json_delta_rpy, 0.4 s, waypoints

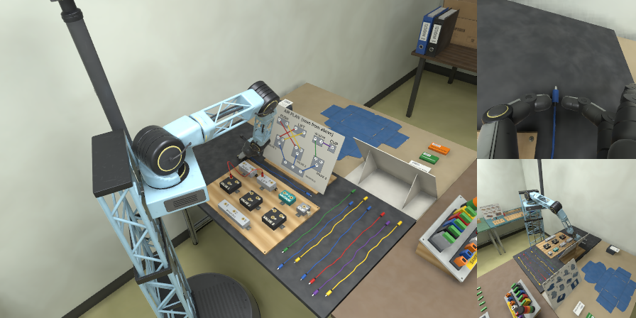R 521 623 21, -14 68 -72, 91 38 17, 16, tips 0 -21 158, 30 122 159, 0 19 160, -30 125 157. Camera 100 -960 1393, 17 74 -66, 94 -32 -11

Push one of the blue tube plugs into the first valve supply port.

{"arm": {"position": {"x": -0.7, "y": 3.7, "z": -9.4}, "rotation": {"roll": 0.0, "pitch": -0.1, "yaw": 0.0}, "thumb": {"thumb_x": 0.0, "thumb_y": 0.0, "thumb_z": 0.1}, "index": {"index_x": 0.0, "index_y": 3.2, "index_z": -3.1}, "middle": {"middle_x": 0.0, "middle_y": 0.8, "middle_z": 0.4}, "ring": {"ring_x": 0.0, "ring_y": 0.3, "ring_z": -0.3}}}
